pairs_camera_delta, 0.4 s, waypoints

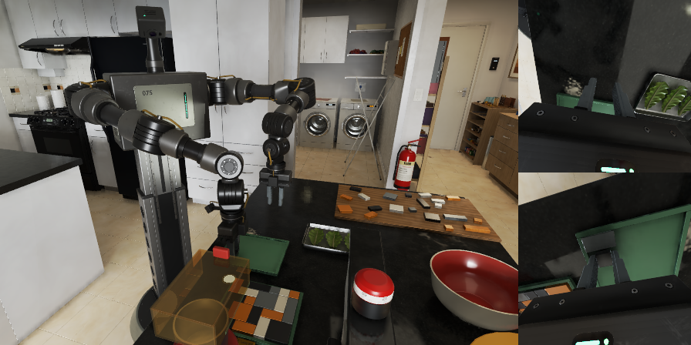R -79 248 893, 0 93 37, 31 -35 89, 25. L 60 107 1060, 0 93 36, 95 11 -28, 30. Base. Camera 1496, 0 -93 -36

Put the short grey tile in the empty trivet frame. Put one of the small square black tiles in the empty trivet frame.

R: position x=-3 y=+7 z=+4 rotation rx=-0.6 ry=+0.0 rz=+0.0 grip=-4 | L: position x=+0 y=+1 z=+0 rotation rx=+0.0 ry=-0.2 rz=+0.5 | base forward=+0 left=+0 turn_left=+0.0
